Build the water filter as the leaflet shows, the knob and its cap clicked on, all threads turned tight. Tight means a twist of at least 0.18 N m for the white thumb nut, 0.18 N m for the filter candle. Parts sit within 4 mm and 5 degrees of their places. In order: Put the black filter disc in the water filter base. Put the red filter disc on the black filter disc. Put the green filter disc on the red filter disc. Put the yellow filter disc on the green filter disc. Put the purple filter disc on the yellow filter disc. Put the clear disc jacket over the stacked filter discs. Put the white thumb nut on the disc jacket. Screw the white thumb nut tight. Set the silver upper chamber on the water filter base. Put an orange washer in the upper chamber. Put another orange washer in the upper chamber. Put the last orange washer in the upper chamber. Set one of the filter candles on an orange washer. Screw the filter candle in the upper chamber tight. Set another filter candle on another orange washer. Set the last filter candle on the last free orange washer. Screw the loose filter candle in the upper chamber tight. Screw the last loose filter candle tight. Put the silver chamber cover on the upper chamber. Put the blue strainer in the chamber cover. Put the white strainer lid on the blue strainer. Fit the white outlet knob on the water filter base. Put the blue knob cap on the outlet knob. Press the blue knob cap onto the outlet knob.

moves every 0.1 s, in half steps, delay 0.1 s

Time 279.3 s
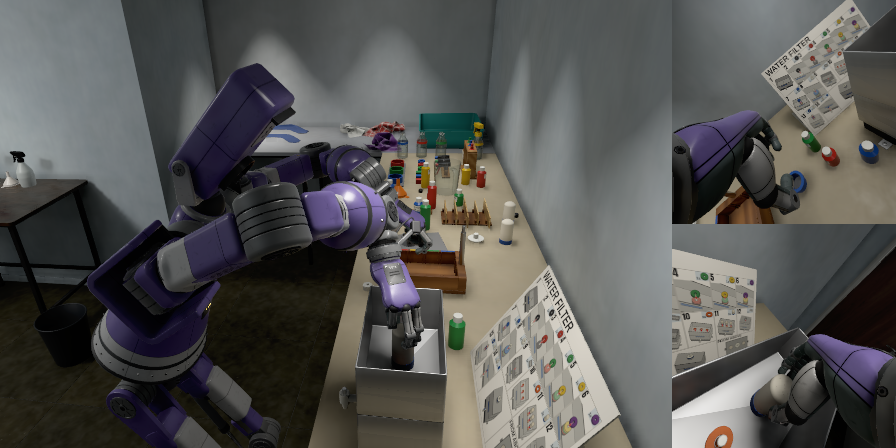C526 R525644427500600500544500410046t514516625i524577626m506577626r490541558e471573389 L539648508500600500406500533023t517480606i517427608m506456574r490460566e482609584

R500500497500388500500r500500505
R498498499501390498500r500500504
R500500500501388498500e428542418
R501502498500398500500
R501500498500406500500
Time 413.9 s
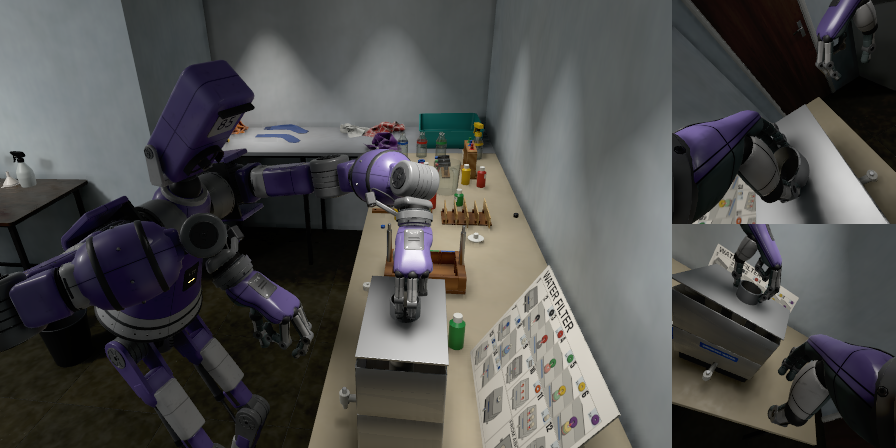C526 R471630404500600500594500465045t515517624i524577625m507577625r490540566e378595384 L525628427500600500512500599048t515485624i524423626m505422626r490457556e494596511

hold
hold
L500502500
L497506500
L496508499500498500500
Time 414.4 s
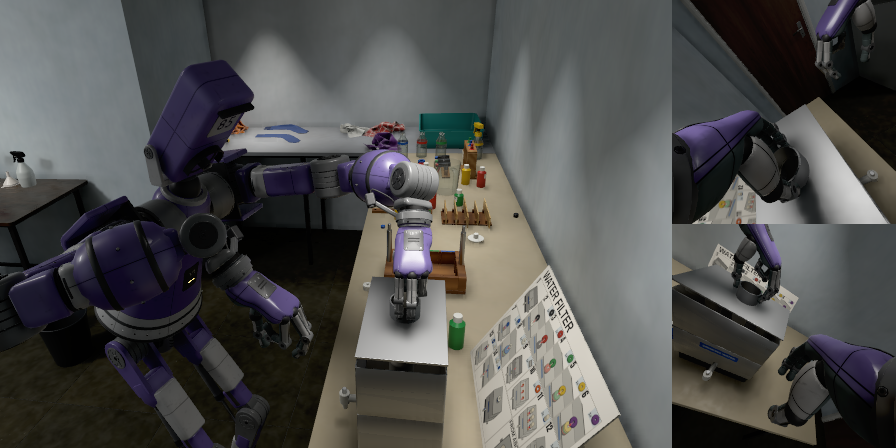C526 R471630404500600500594500465045t515517624i524577625m507577625r490540566e378595384 L525629427500600500512500599048t515485624i524422626m505422626r490457556e494596512

L497508498
L498508499
L500508500
L500506500
L499504502
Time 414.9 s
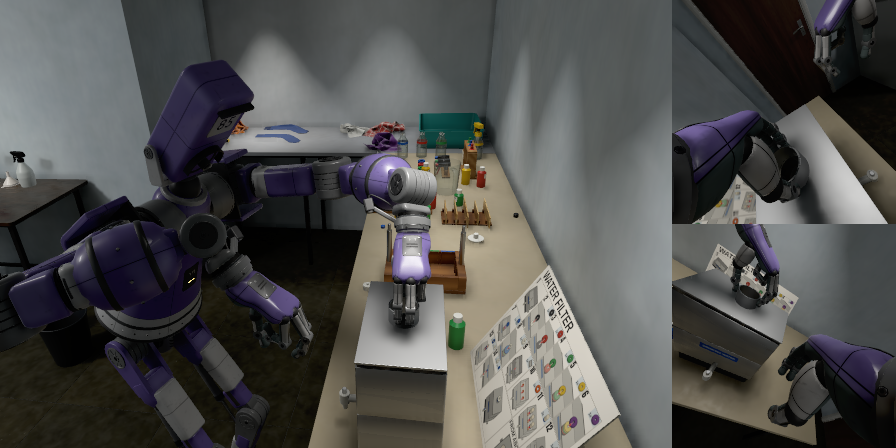C526 R471630404500600500594500465045t515517624i524577625m507577625r490540566e378595384 L525631427500600500511500599048t515485624i524422626m505422626r490457556e495598513

L499504502
L500506500
L500506500
L500504500
hold
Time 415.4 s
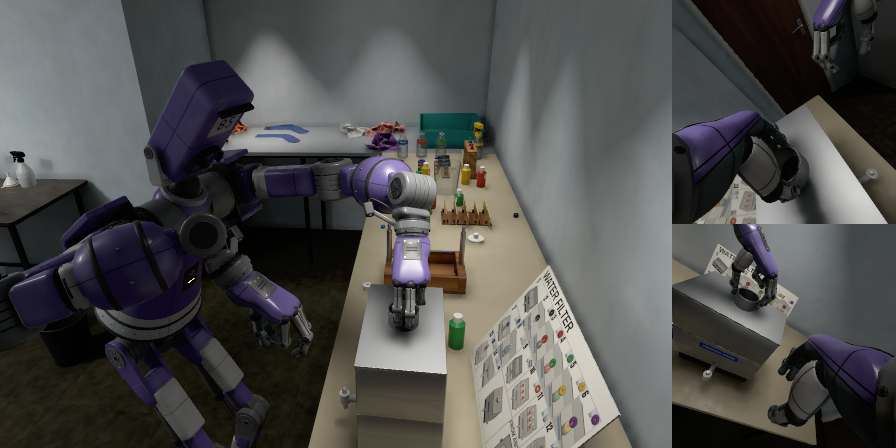C526 R471630404500600500594500465045t515517624i524577625m507577625r490540566e378595384 L525633427500600500511500599048t515485624i524422626m505422626r490457556e495599513

hold
Lt502475495i498513498m500513497
Lt501491499i499504499m500504499
L500500500t500501500i500499500m500499500
Lt500501500m500499500
Lt500501500i500498500m500498500
Lt500502500i500498500m500498500
Lt500506500i500494500m500494500r500501502
Lt500510500i500490500m500490500r500501505
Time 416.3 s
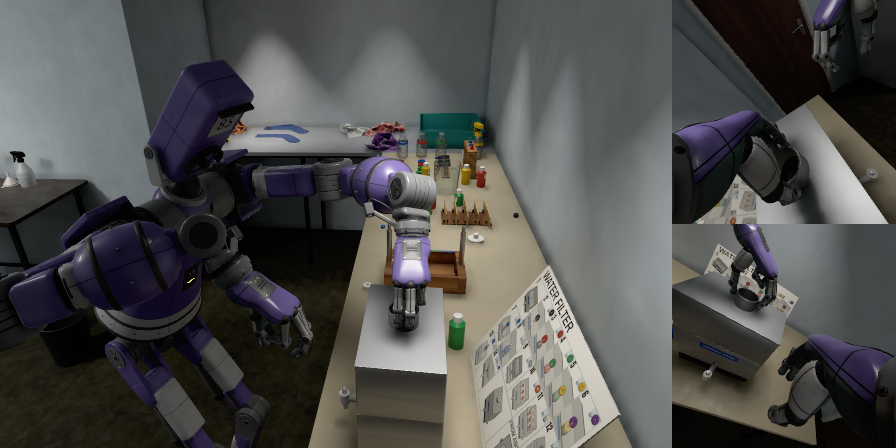C526 R471630404500600500594500465045t515517624i524577625m507577625r490540566e378595384 L525633427500600500511500599054t515488625i524419625m505419626r490457556e495599513

Lr500501505
Lm501495500r500501505
L500494500t500501500r500501505
L500464500r500501505
L501434506500498500500
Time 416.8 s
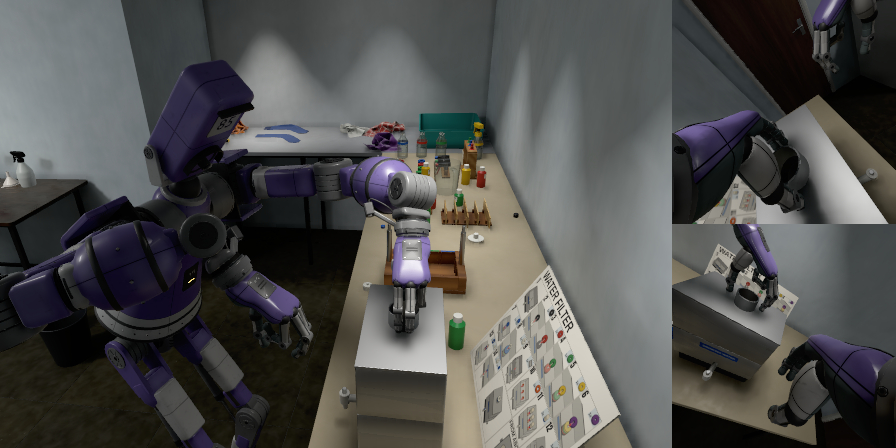C526 R471630404500600500594500465045t515517624i524577625m507577625r490540566e378595384 L525632427500600500511500599073t515497625i524410626m506410626r490459563e494597512

L512434538501486498500e508456537
L528452576501474498500e529466591
L542486607500466500500e539484630
L546516620499462502500e536504637
L544526619499460502500e520504631
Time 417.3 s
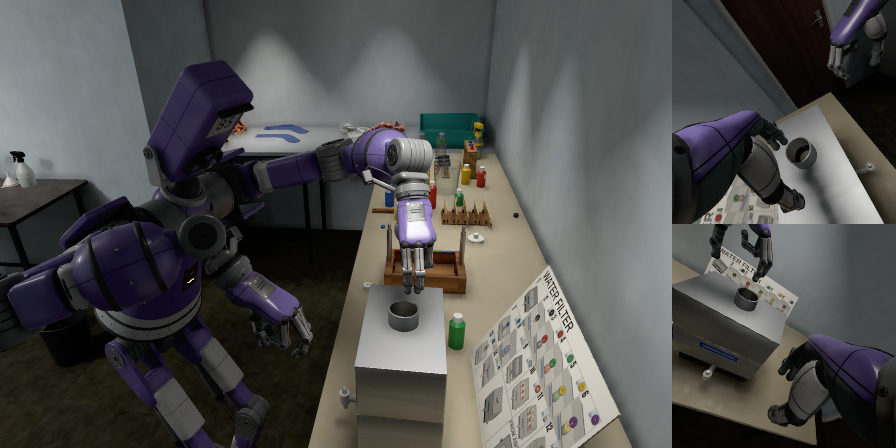C526 R471630404500600500594500465045t515517624i524577625m507577625r490540566e378595384 L531621444501600500491500600072t515497625i524410625m506410626r490459566e500591536

L544530621502460501500
L543528620502460501500
L544528619500460500500
L546528620500460500500e485508595
L544530619502462501500e479512590
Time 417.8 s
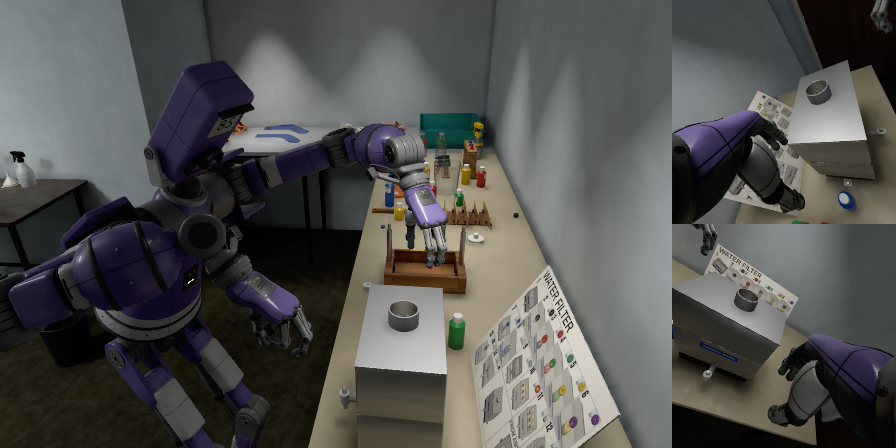C526 R471630404500600500594500465045t515517624i524577625m507577625r490540566e378595384 L543628477501600500454501589072t515497625i524410625m506410626r490459566e499594567

L544528619502462501500e475512580
L545530617502460501500
L545532617501460498500
L541540612501460498500
L533572586500470500500
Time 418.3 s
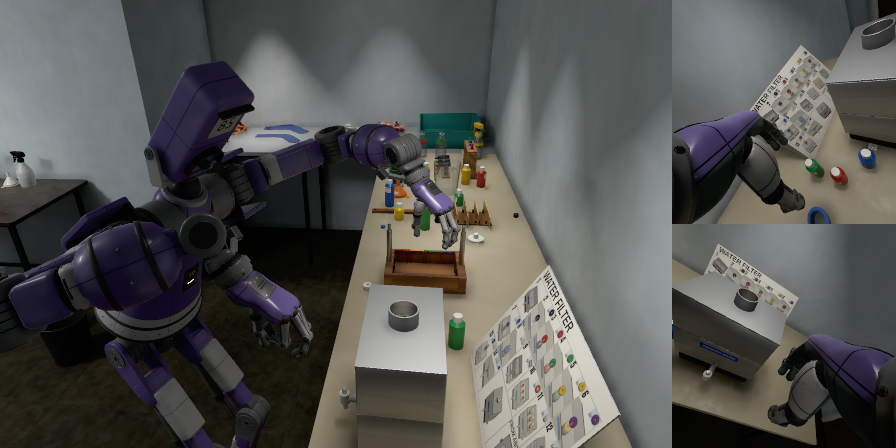C526 R471630404500600500594500465045t515517624i524577625m507577625r490540566e379595384 L555637509501600500425500566072t515497625i524410625m506410626r490459566e492599587

L521602554500484500500e488532528
L512624525e495536514
L503626507e506536499
L499632502e507538493
L500616500
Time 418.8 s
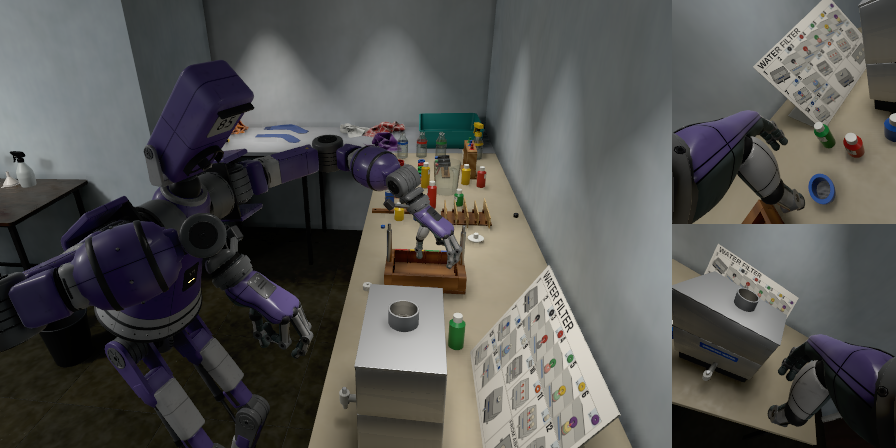C526 R471631404500600500594500465045t515517624i524577625m507577625r490540566e379595384 L559667520500600500418500557072t515497625i524410625m506410626r490459566e491609590

L500594500
L498572499
L501534498
L500512500
hold
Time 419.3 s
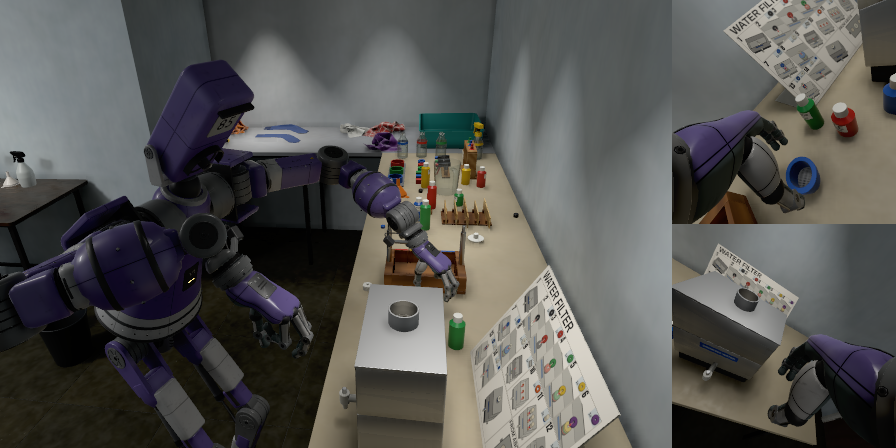C526 R471630404500600500594500465045t515517624i524577625m507577625r490540566e378595384 L559686520500600500418500557072t515497625i524410625m506410626r490459566e493615588

hold
L498524499
L498546499502498501500
L498554499
L498546499500500500500
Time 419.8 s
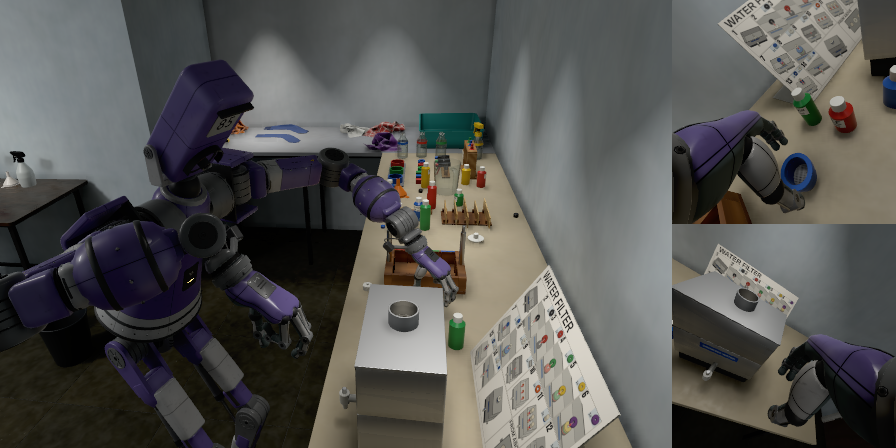C526 R471630404500600500594500465045t515517624i524577625m507577625r490540566e378595384 L558692519500600501418499557072t515497625i524410625m506410626r490459566e493618586

L500528500
L500510500
hold
hold
Lt500498500i499502500m500502500
Lt500493500i499508500m500508500
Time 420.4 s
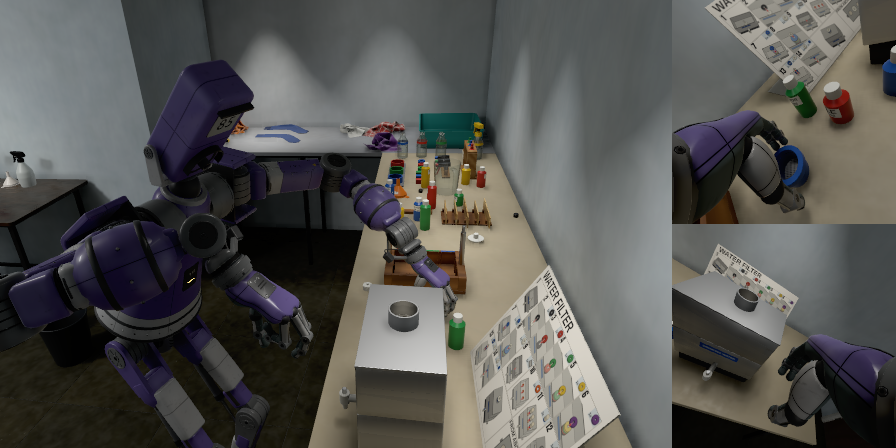C526 R471630404500600500594500465045t515517624i524577625m507577625r490540566e378595384 L558697519500600501418500557072t515497625i524410625m506410626r490459566e494619585

Lt500489500i500512500m500512500
Lt500489500i500511500m500512500
Lt500490500i500510500
Lt500501500i500501500m500501500
Lt501488499i499505499m500506498r500500499
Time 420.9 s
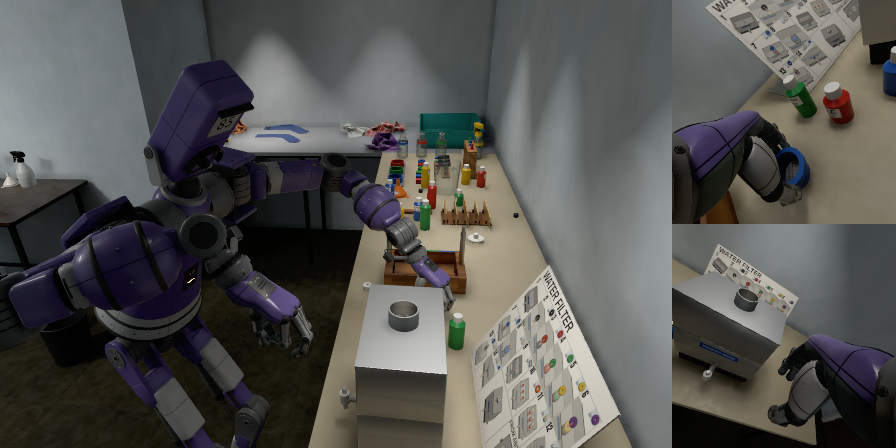C526 R471630404500600500594500465045t515517624i524577625m507577625r490540566e378595384 L558697519500600501418500557052t515489625i524422626m506421626r490459566e494619585

Lt502474495i499511498m500512496r500500497
L500494500t503465492i498516497m499516495
L500466500r500500497e497480508
L500432500t502465491i498520496m499518495r500500497e495466514
L501400498e493460517
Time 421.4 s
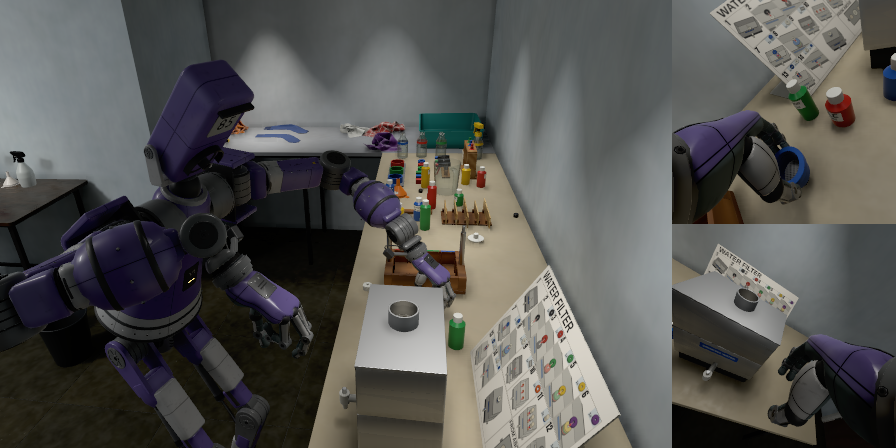C526 R471630404500600500594500465045t515517624i524577625m507577625r490540566e378595384 L559690519500600500418500557049t515486625i523422625m505422625r490459562e493616587

L500384500r500500497e489460519
L500374500e487458518
L500372500r500499497e493462510
L497374490e497460500
L492378477e502460490
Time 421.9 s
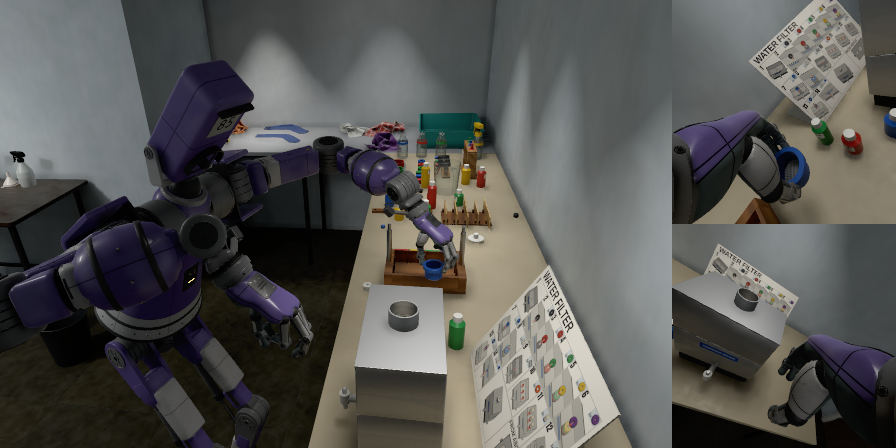C526 R471630404500600500594500465045t515517624i524577625m507577625r490540566e379595384 L558657519500600501418500557049t515486625i524422625m505423625r490459558e491605590

L482396446500502500500r500499498e514460473
L470422418e520462453
L462438398500504500500e526462438
L460444389e524466434
L460450389499504502500e523466426
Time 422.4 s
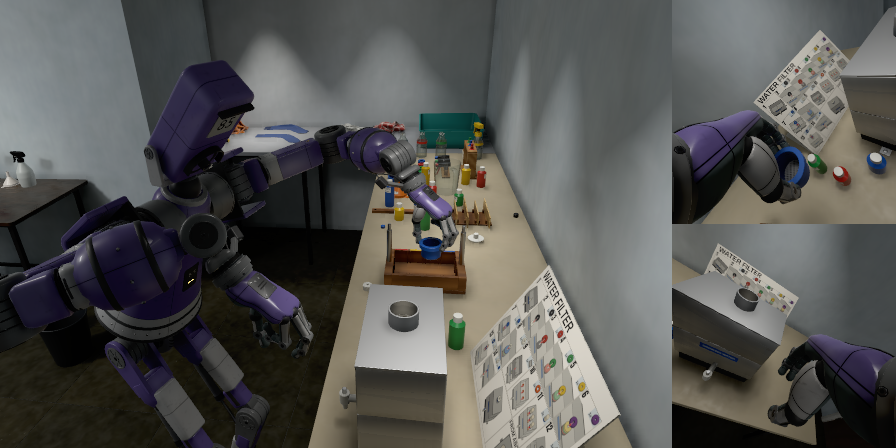C526 R471630404500600500594500465045t515517624i524577625m507577625r490540566e379595384 L550636497500600500419500559049t515486625i524422625m505423625r490458556e496595578

L460450389e520462416
L459452388500502500500e514464414
L459452391500504500500e507466413
L459450391498504499500e502464406
L459450391498504499500e494464403
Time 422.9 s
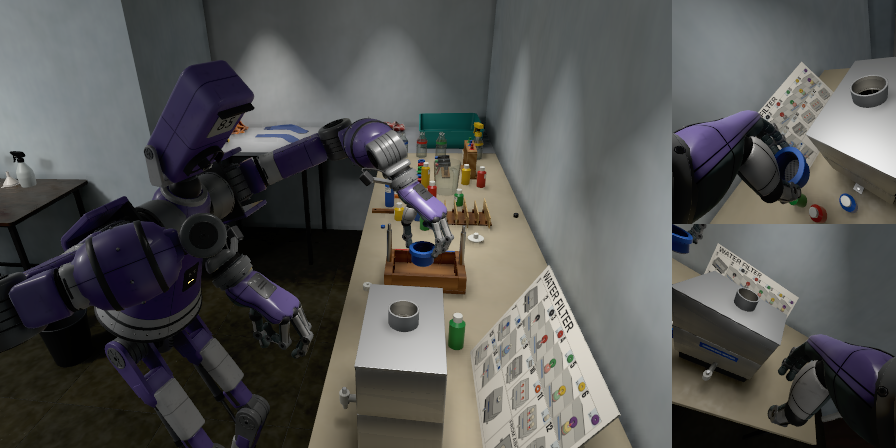C526 R471630404500600500594500465045t515517624i524577625m507577625r490540566e379595384 L540622467500600500421500561049t515486625i524422625m505423625r490458556e499585554

L459450391
L459450388500502500500
L460448389498504499500
L460456394498504499500
L465486407e464490409
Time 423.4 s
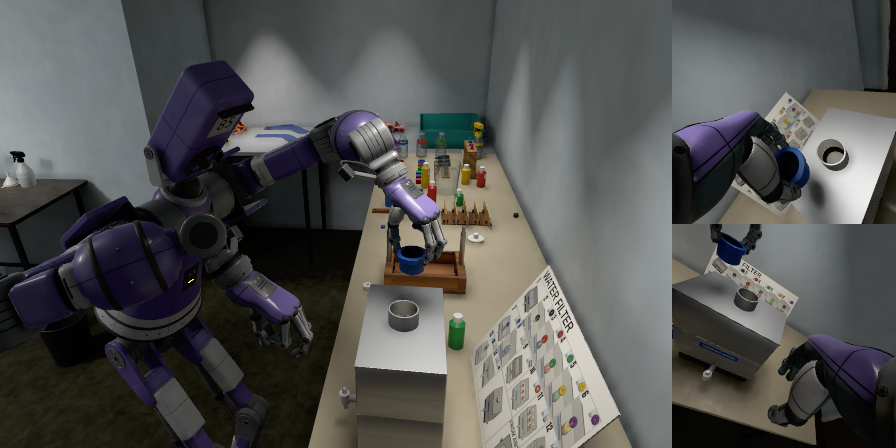C526 R471630404500600500594500465045t515517624i524577625m507577625r490540566e379595384 L529609438499600500423500564049t515486625i524422625m505423625r490458556e493579525

L472516424498502499500
L485540458
L496552485
L502534501500500500500
L500514503
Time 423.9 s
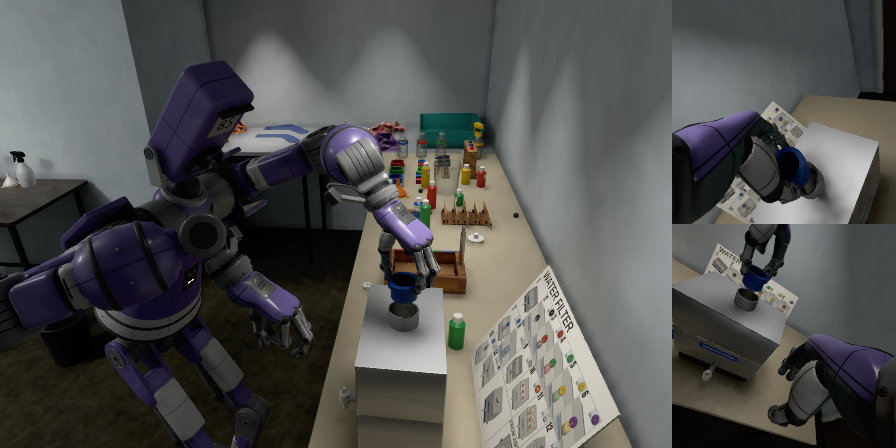C526 R471630404500600500594500465045t515517624i524577625m507577625r490540566e379595384 L525617427500600500423500564049t515486625i524422625m505423625r490458556e491582516

hold
hold
Lt501465490m501517495r500499500
L500504500
L501508498
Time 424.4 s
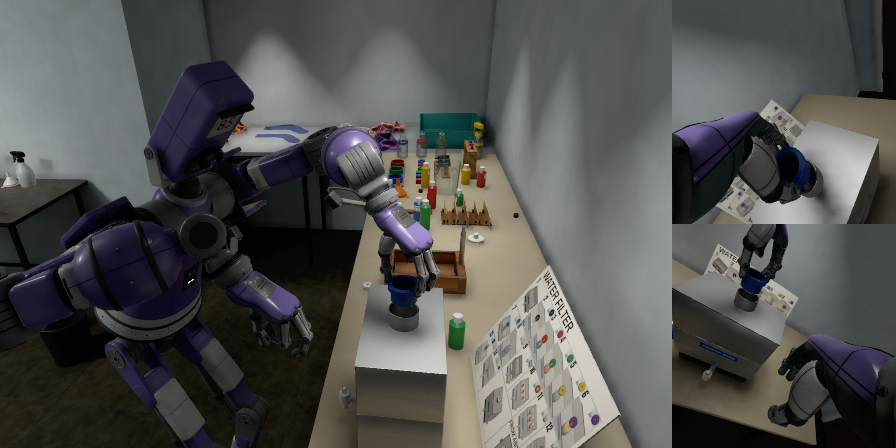C526 R471630404500600500594500465045t515517624i524577625m507577625r490540566e379595384 L525618427500600500423500564049t513486624i524423625m507422625r490457556e491582516

L501510498
L500510497
L498510499t505465491i498518496
L500510500
L502510501
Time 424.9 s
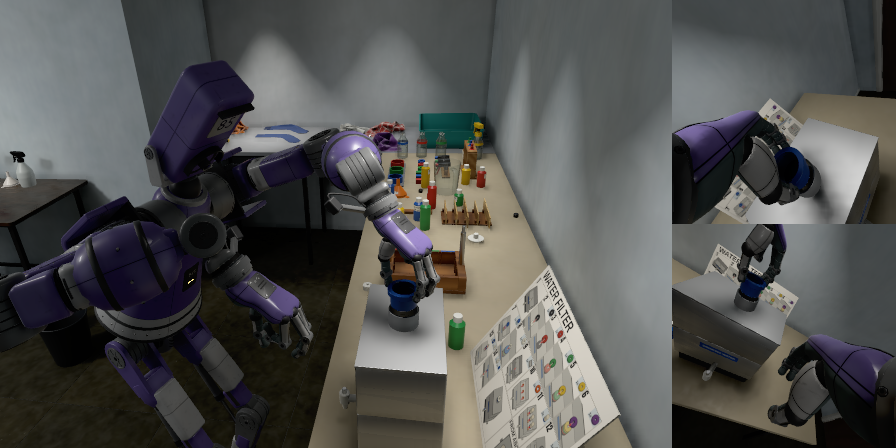C526 R471630404500600500594500465045t515517624i524577625m507577625r490540566e379595384 L525620427500600500423500564049t513487624i524423625m507423625r490457556e492583516

L500508500
L500506500
L500508500
L500510500t505466492m499517496
L500510500
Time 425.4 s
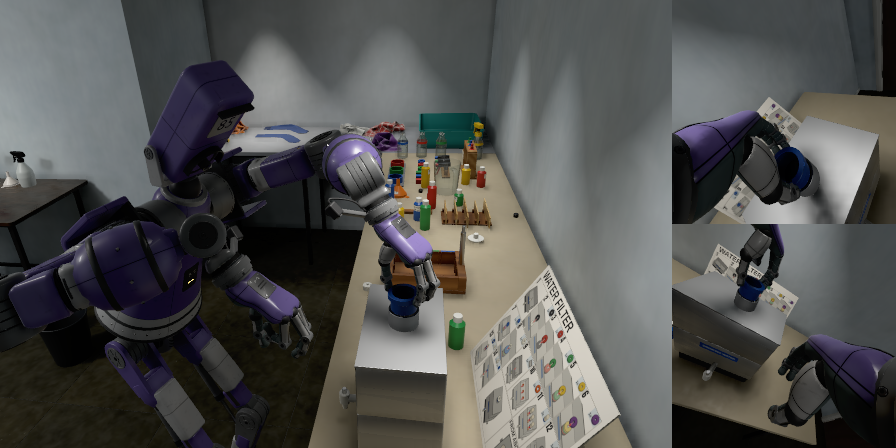C526 R471630404500600500594500465045t515517624i524577625m507577625r490540566e379595384 L525623427500600500423500564049t514487624i524423625m507423625r490457556e492584517

L500512500
L500500500
hold
hold
hold
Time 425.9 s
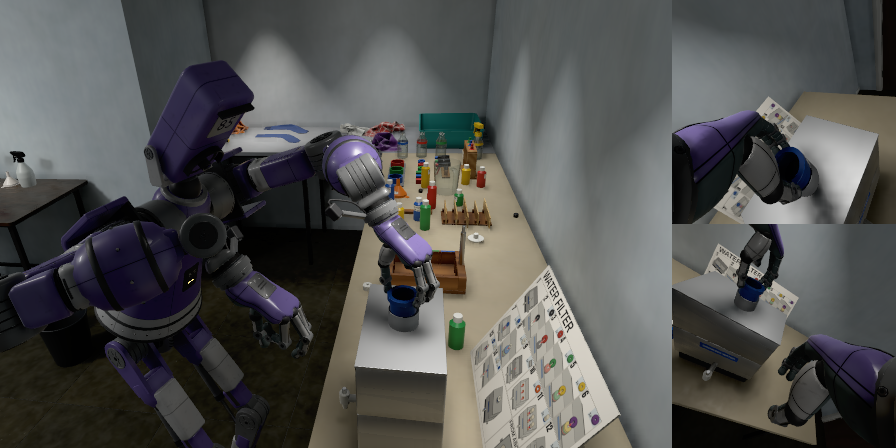C526 R471630404500600500594500465045t515517624i524577625m507577625r490540566e379595384 L525623427500600500423500564049t515487624i524423625m506423626r490457556e492585516

hold
hold
hold
L500504500
L500508500
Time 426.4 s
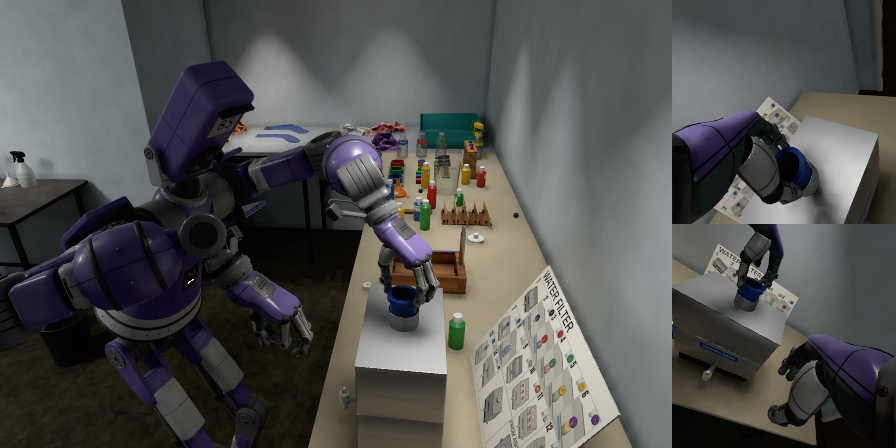C526 R471630404500600500594500465045t515517624i524577625m507577625r490540566e379595384 L525623427500600500423500564049t515487624i524423625m506423626r490457556e493585517

L500510500
L500510500t502467492i498517497m500515496
L500510500
L500512500
L500512500
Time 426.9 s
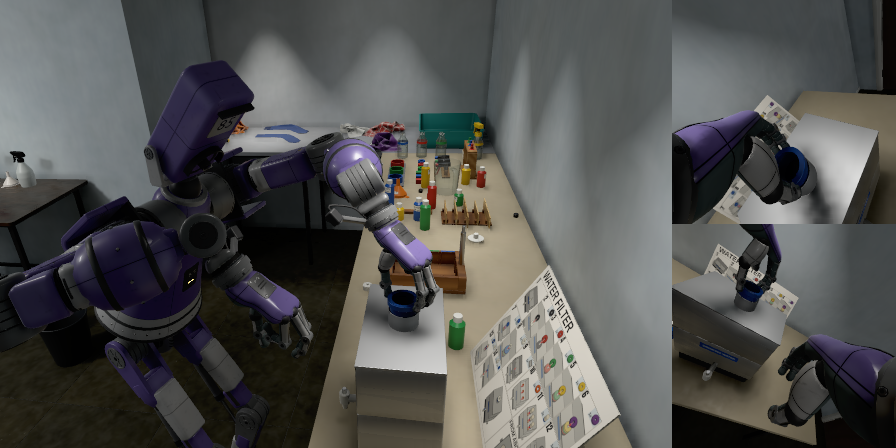C526 R471630404500600500594500465045t515517624i524577625m507577625r490540566e379595384 L525626427500600500423500564049t515487624i524423625m506423626r490457556e493586517

L500512500
L500510500
L500508500
L500504500
hold
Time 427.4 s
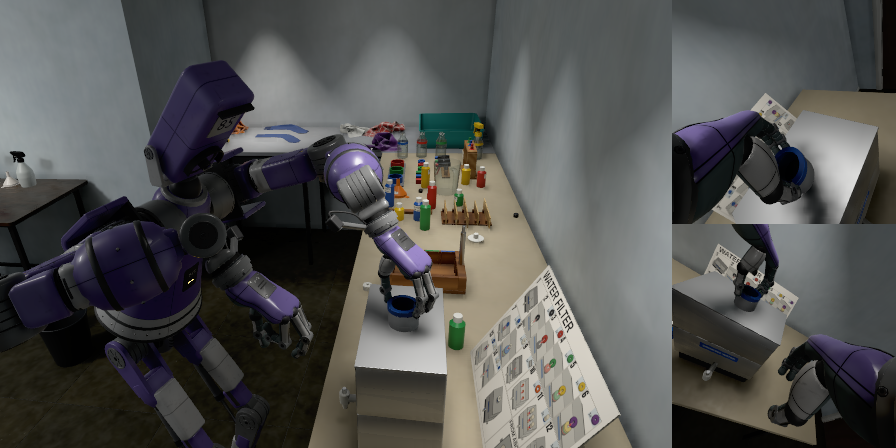C526 R471630404500600500594500465045t515517624i524577625m507577625r490540566e379595384 L525628427500600500423500564049t515487624i524423625m506423626r490457556e494587517

hold
R500480532500506500500t500502500i500497500m500497500 Lt502475496i498513498m500512497
R498462562500510500500t500504500i500495500m500495500e537478504 Lt501491499i499504499m500504499
R497458571500512500500t500504500e541470507 Lt500501500i500499500m500499500
R498468559500510500500t500504500i500496500e539474508 L500496503t500501500
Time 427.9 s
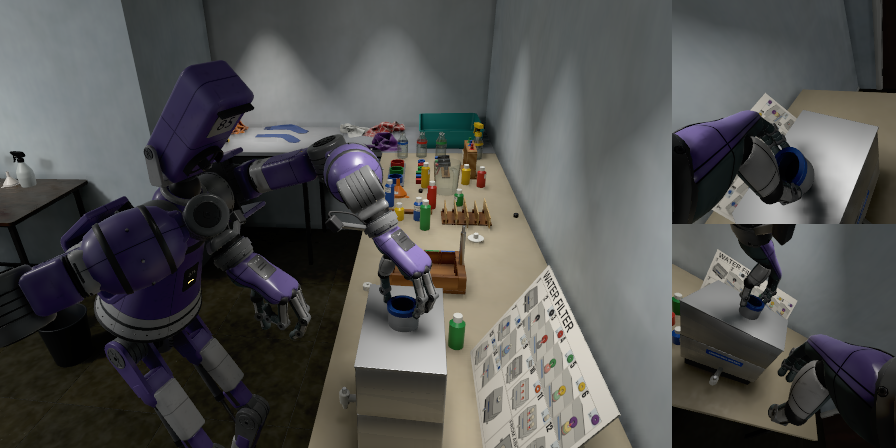C526 R470624414500600500591500460038t515519624i524573625m507573625r490540566e384591385 L525628427500600500423500564051t515488624i524422625m506422626r490457556e494587517

R498480535500506500500t501508499i500496500m500496499r500500499 L500466507t500501500i500498500m500498500
Rt500501500i500499500m500499500r500499500 L501438520t500502500i500498500m500498500
Rt500504499i500497499m500497499r500500499 L501452564500498500500t500505500i500494500m500494500r500501501e511468564
R500500500t499498501i500501500m500501500r500500501 L503482612500496500500t500507500i500492500m500492500r500502505e527478612
L506504638500494500500t500504500i500494500r500503507e529494637
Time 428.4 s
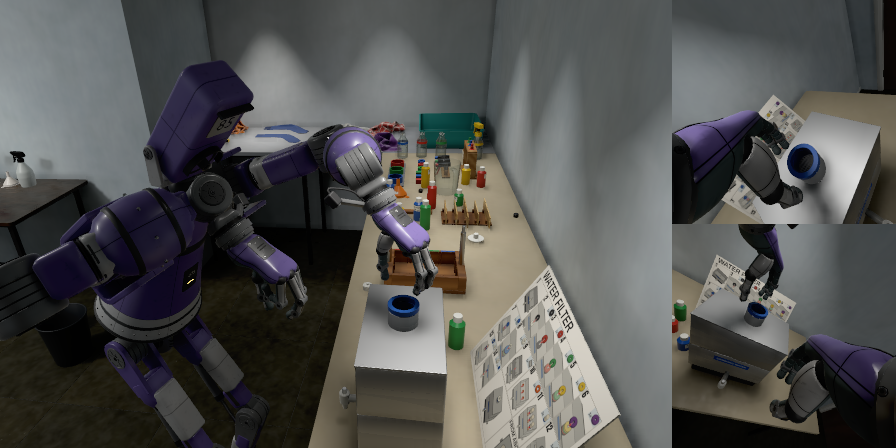C526 R470621418500600500590500457030t515524624i524569625m507569625r490540566e387589385 L525619439500600499423501563063t515493624i524415625m507416626r490458557e496582530

L505512640t500501500r500502507e519504637
Rt500499500 L503510636502496501500r500501505e505504633
Rr500500499 L501510638t500499500r500500503
L503512639502496501500r500500502
L504512637502496501500
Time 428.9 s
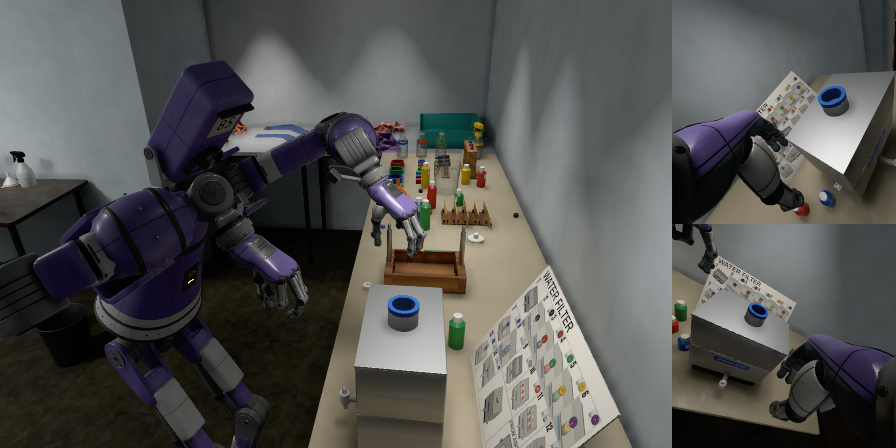C526 R470621418500600500590500457034t515522624i524571625m507571625r490540566e387589385 L526622477501600499420501560067t515494624i524413625m507412626r490460565e497585567

L503512632502496501500e466528615
L503514622502496501500e460530606
L502530582e471528570
L501544540
L501536513
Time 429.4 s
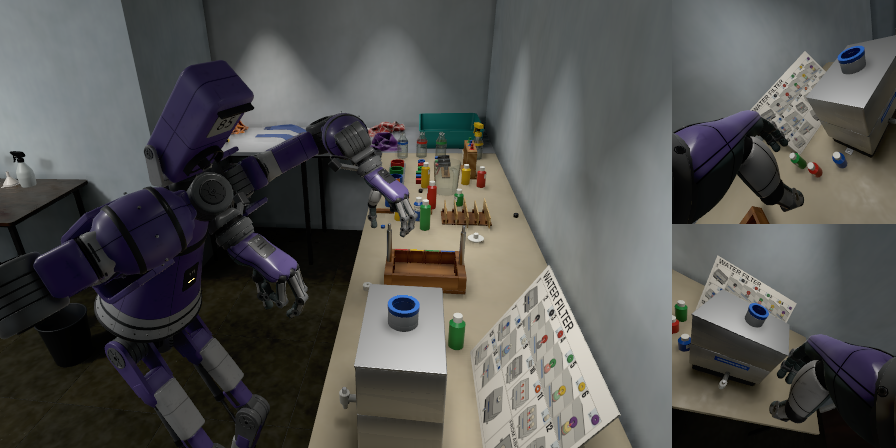C526 R470621419500600500590500457034t515522624i524571625m507571625r490540566e387589385 L526628502501600499419501558067t515494624i524413625m507412626r490460566e489593589

L500514503502498501500
hold
hold
hold
B501502502
B502505506
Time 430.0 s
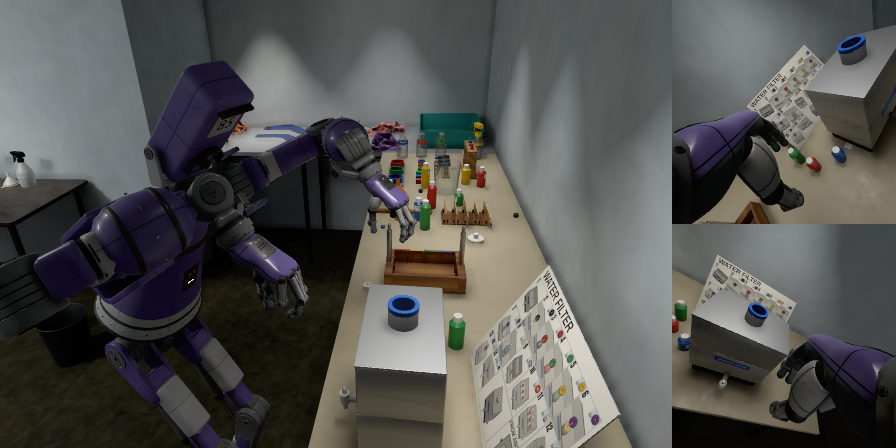C526 R470621418500600500590500457034t515522624i524571625m507571625r490540566e388589385 L526630503500600500418500557067t515494624i524413625m507412626r490460566e489593590

B504508510
B506512514
B508515517
B510518521
B511522525
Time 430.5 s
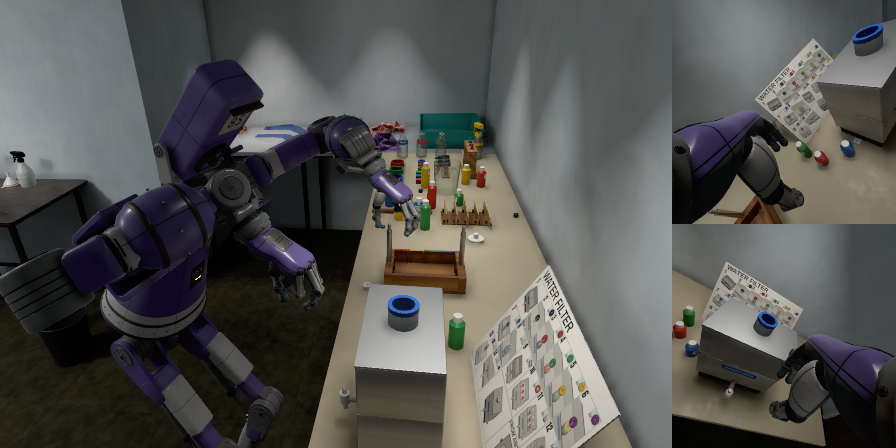C526 R480621426500600500592500462034t515522624i524571625m507571625r490540566e401589390 L532630513500600500415500553067t515494624i524413625m507412626r490460566e490593600

B512525528
B513527531
B514529534
B515532537
B516534539
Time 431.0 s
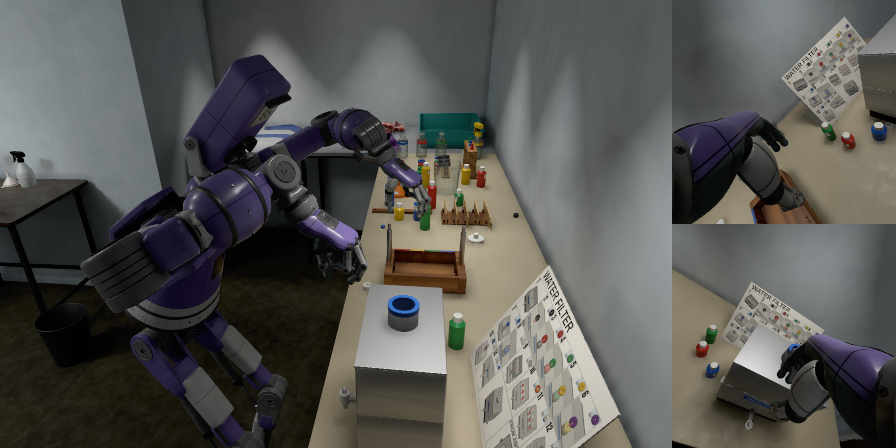C526 R501621447500600500596500473034t515522624i524571625m507571625r490540566e428589403 L543630540500600500410500543067t515494624i524413625m507412626r490460566e492593622

B517536542
B518537543
B518539544
B518539545
B518540546
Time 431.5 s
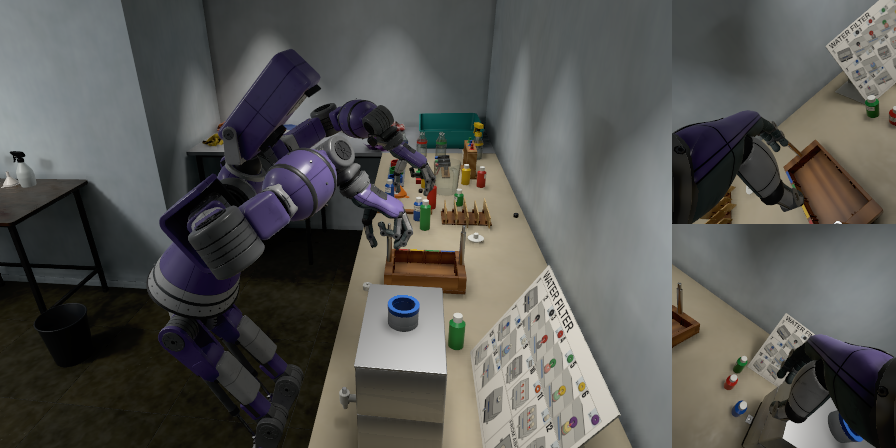C526 R526621481500600500599500488034t515522624i524571625m507571625r490540566e461589425 L553630578500600500404500528067t515494624i524413625m507412626r490460566e489593652

B519540547
B519540546
B519540546
B518539544
R498500499500500500500 B518538544
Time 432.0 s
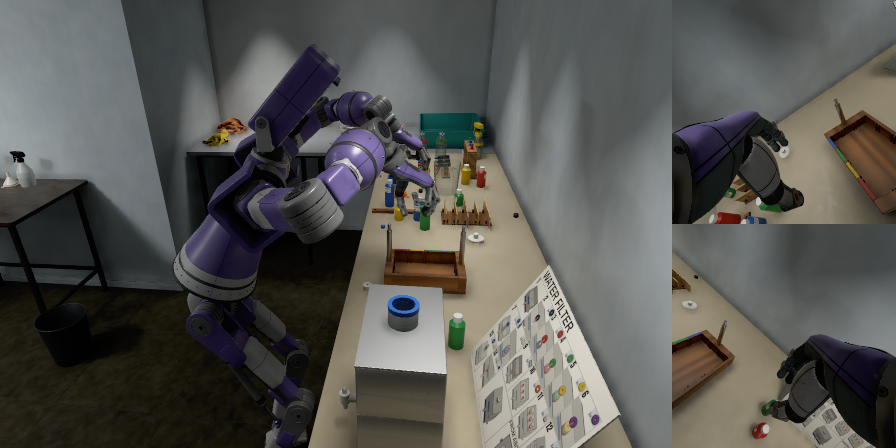C526 R547621521500600500600500506034t515522624i524571625m507571625r490540566e493589455 L556630622500600500401500511067t515494624i524413625m507412626r490460566e480593683

B517536542
B516535540
B516534539
B515530535
B514528533
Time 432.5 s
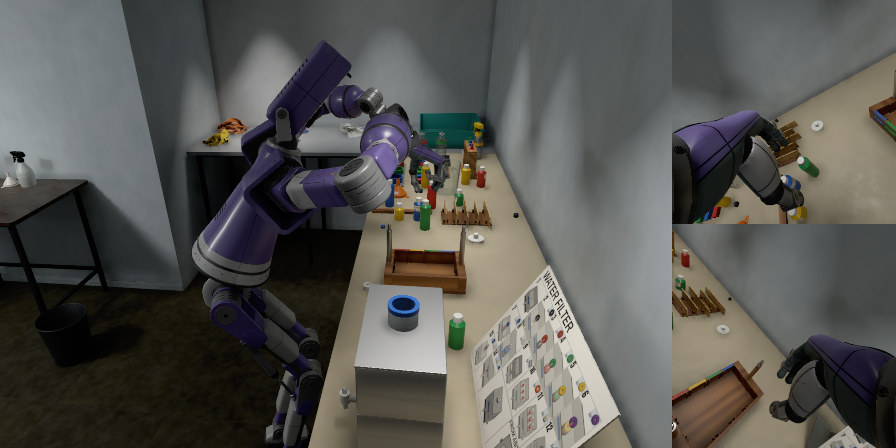C526 R559621559500600500598500521034t515522624i524571625m507571625r490540566e515589485 L553630660500600500400500496067t515494624i524413625m507412626r490460566e469593708

B513526530
B511523527
B510520523
B508517520
B507514516
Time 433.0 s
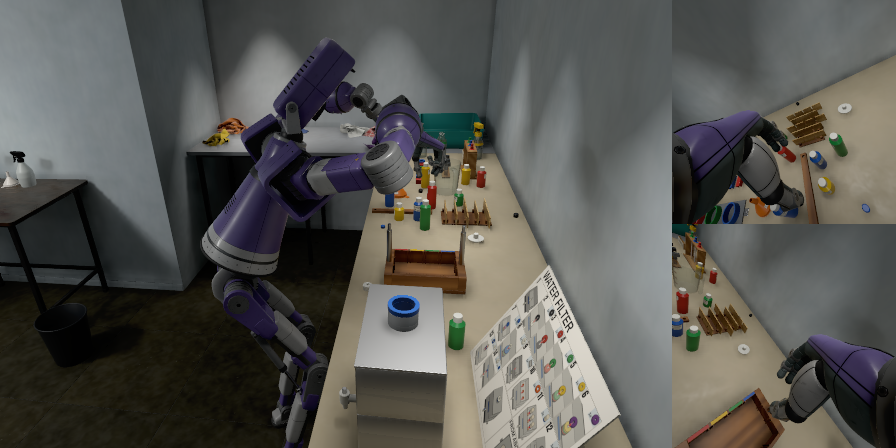C526 R564621585500600500595500531034t515522624i524571625m507571625r490540566e527589505 L547630685500600500401500486067t515494624i524413625m507412626r490460566e460593723

B505511512
B504507508
B502503504
hold
hold
